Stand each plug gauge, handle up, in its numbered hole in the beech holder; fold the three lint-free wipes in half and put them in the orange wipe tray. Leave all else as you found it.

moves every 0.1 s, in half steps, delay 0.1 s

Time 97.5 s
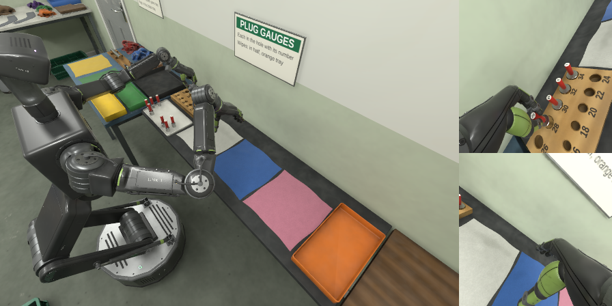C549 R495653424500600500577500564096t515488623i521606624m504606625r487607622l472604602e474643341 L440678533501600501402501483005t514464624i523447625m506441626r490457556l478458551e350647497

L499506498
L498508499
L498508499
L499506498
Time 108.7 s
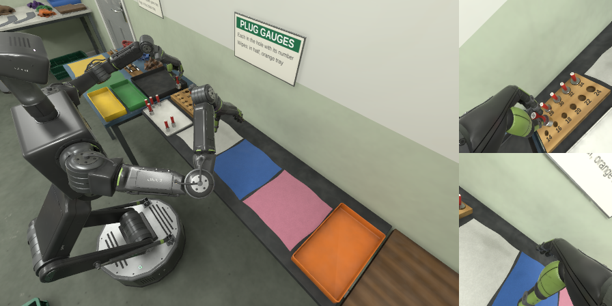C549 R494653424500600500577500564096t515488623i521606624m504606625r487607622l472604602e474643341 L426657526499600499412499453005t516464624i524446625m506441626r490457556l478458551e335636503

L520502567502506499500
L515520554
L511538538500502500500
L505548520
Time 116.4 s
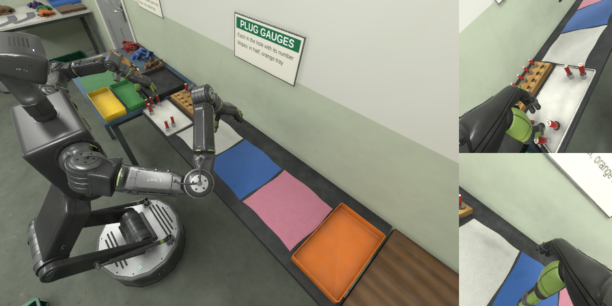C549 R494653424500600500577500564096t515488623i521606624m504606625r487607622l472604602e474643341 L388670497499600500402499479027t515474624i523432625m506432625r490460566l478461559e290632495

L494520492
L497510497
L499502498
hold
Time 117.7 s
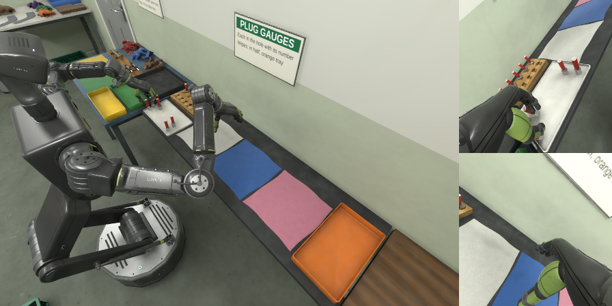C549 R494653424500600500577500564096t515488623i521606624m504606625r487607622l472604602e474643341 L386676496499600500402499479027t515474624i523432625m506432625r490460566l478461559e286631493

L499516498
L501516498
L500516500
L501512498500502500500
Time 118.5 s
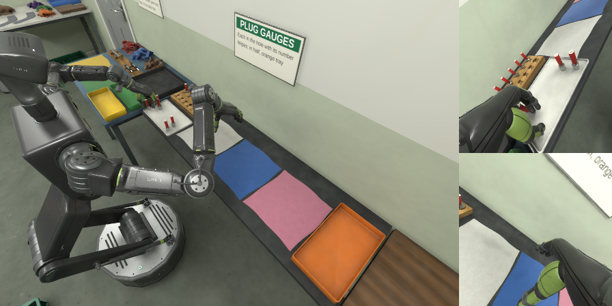C549 R494653424500600500577500564096t515488623i521606624m504606625r487607622l472604602e474643341 L386682496499600500402499480027t515474624i523432625m506432625r490460566l478461559e286632493

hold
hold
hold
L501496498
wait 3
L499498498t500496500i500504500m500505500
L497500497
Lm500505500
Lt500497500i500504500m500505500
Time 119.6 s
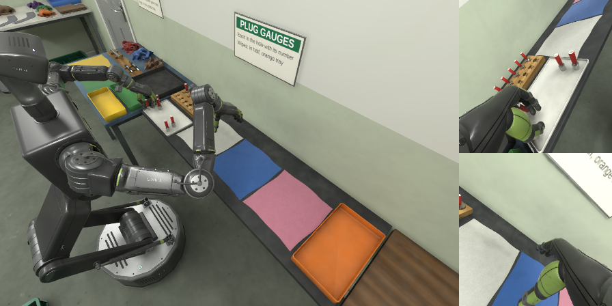C549 R494653424500600500577500564096t515488623i521606624m504606625r487607622l472604602e474643341 L386682496499600500402499480020t515471624i523436625m506436625r490460566l478461559e286632493

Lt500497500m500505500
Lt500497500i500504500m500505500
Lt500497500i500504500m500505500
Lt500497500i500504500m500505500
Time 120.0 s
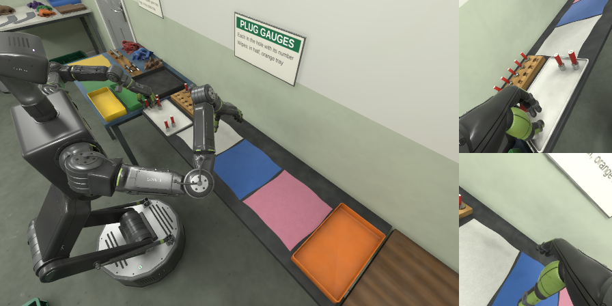C549 R494653424500600500577500564096t515488623i521606624m504606625r487607622l472604602e474643341 L386682496499600500402499480012t515468624i523440625m506442625r490460566l478461559e286632493

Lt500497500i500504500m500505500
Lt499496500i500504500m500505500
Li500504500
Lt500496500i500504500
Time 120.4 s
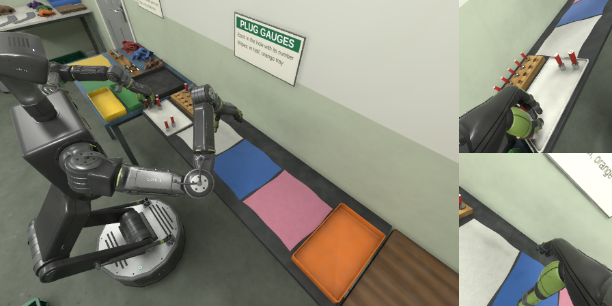C549 R494653424500600500577500564096t515488623i521606624m504606625r487607622l472604602e474643341 L386682496499600500402499480003t515464624i523444625m506448626r490460566l478461559e286632493

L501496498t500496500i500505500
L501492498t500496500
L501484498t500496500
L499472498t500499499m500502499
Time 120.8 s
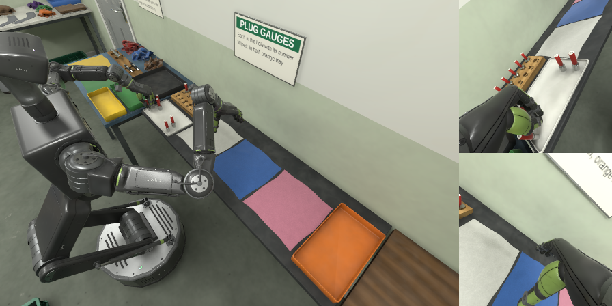C549 R494653424500600500577500564096t515488623i521606624m504606625r487607622l472604602e474643341 L386682496499600500402499480000t515460624i524449626m506449626r490460566l478461559e286632493

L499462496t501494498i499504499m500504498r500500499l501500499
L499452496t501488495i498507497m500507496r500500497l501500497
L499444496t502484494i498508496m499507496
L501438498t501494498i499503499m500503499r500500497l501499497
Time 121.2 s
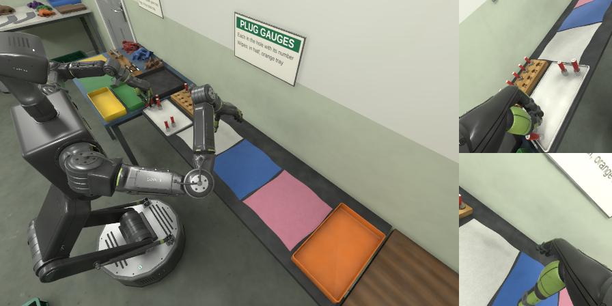C549 R494653424500600500577500564096t515488623i521606624m504606625r487607622l472604602e474643341 L386673495499600500402499480000t515458624i523451625m506451624r490460564l479461558e286631493

L509436498t500498500i500501500m500501500r500500497l501500498
L528440497r500500497l500500498
L546452498r500499498l500499498
L563472498l500499499
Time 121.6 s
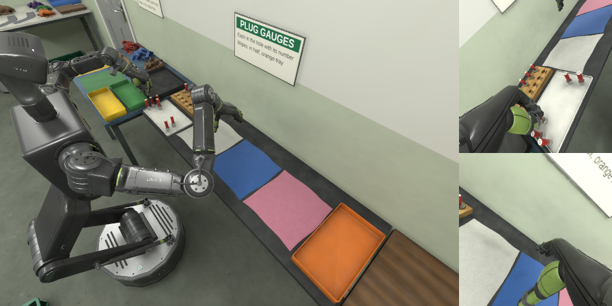C549 R494653424500600500577500564096t515488623i521606624m504606625r487607622l472604602e474643341 L390660495499600500402499480000t515459624i524450626m506450625r490460561l479461555e292632496

L571488498t500496499l500499500e589524525
L573498496e588518519
L573498496m500501499l500500501e583516513
L573498496t500497499r500499501
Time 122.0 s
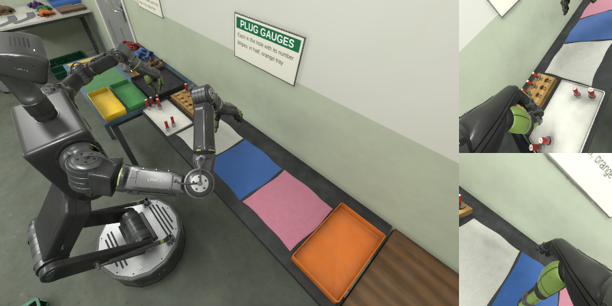C549 R494653424500600500577500564096t515488623i521606624m504606625r487607622l472604602e474643341 L406658495499600500402499480000t515459624i524450626m506450625r490459560l479460554e311638501

L573498496
L573500496
L573498498t500496499
L573498498
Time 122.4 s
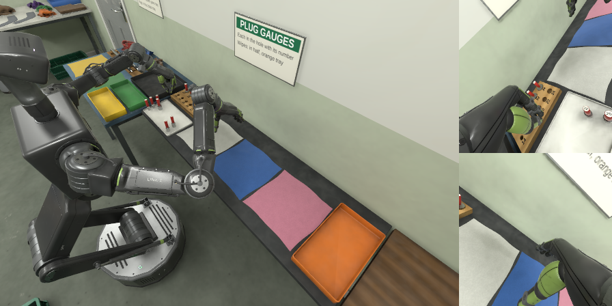C549 R495653424500600500577500564096t515488623i521606624m504606625r487607622l472604602e474643341 L423658495498600500402498480000t515459624i524450626m506450625r491459561l479460555e329640502

L573496496
L573498496502498499500t500497499
L573498498
L573500498
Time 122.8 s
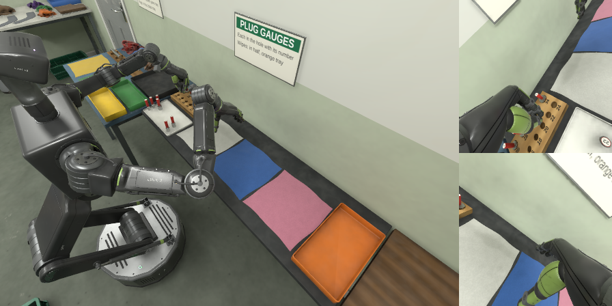C549 R495653424500600500577500564096t515488623i521606624m504606625r487607622l472604602e474643341 L440658494498600500402498479000t515458624i524450626m507450625r491459561l479460555e345640500

L568506499501500498500
L556526498
L540540498
L519548499
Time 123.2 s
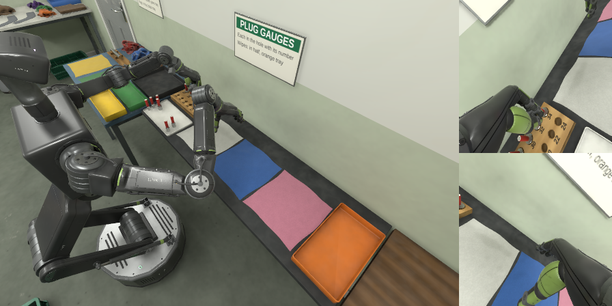C549 R495653424500600500577500564096t515488623i521606624m504606625r487607622l472604602e474643341 L454662494498600500402498479000t515458624i524450626m507450625r491459561l479460555e359639496

L504550501
L498544501
L498532501
L498520499e496506501
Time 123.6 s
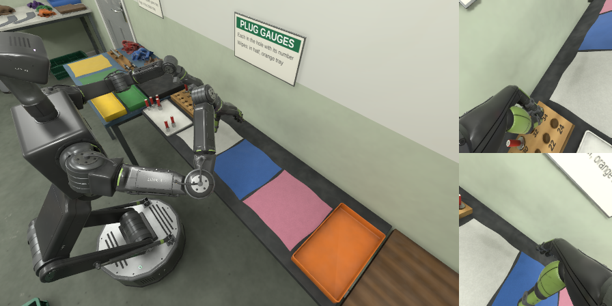C549 R495653424500600500577500564096t515488623i521606624m504606625r487607622l472604602e474643341 L456673494499600501402499479000t515458624i524450626m507450625r491459561l479460555e359645494

L498512499
hold
L496498499
hold
hold
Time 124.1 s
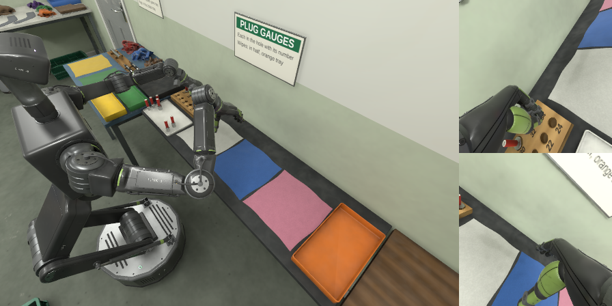C549 R495653424500600500577500564096t515488623i521606624m504606625r487607622l472604602e474643341 L455675494499600501402499479000t515458624i524450626m507450625r491459561l479460555e358646494

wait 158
L496492499t500498499i500501499m500501499
L496482499t500504500i500495500m500495500r499501501l500500502
L496470501t500512500i501487500m500486500r500502503l500502503
L494460500t500515500i501484501m500486500r500502504l500501504
